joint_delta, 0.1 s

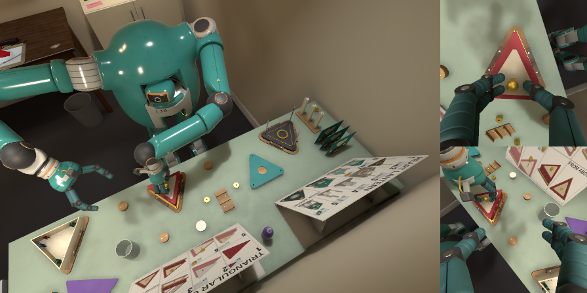R joints 126 119 -121 124 115 -48 58, 398 -345 211, 38 44 -82, 76 -65 1, 97, tips 0 -57 145, 12 56 147, -12 57 146. L joints 93 5 -68 71 75 -92 52, 412 -158 76, 1 -1 -100, -86 51 -1, 29, tips 0 24 145, 12 -22 146, -12 -23 146. Torso joints 466. Base. Camera 831 -95 886, -49 22 -85, 48 88 -5

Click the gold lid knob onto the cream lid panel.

R500500500500500500500501t500500500i500500500m500500500 L500500500500500500500503t500501500i500498500m500498500 B500500500
